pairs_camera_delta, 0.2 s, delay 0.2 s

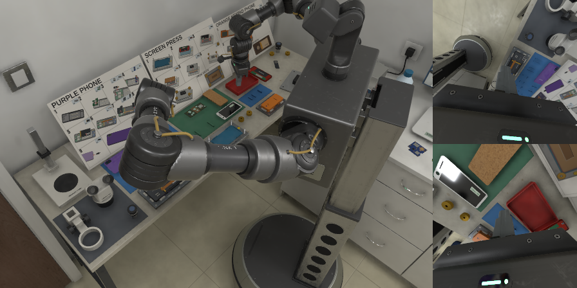R 102 -283 1663, 0 66 75, -25 -73 64, 0. L -176 69 1086, 0 66 75, -85 -40 35, 0. Base. Camera 1967, 0 -66 -75

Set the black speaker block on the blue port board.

R: position x=+62 y=-55 z=+48 rotation rx=-0.1 ry=+2.1 rz=+2.4 grip=+52 | L: position x=+1 y=-1 z=+0 rotation rx=+0.0 ry=-0.1 rz=+0.1 | base forward=+0 left=+0 turn_left=+0.0
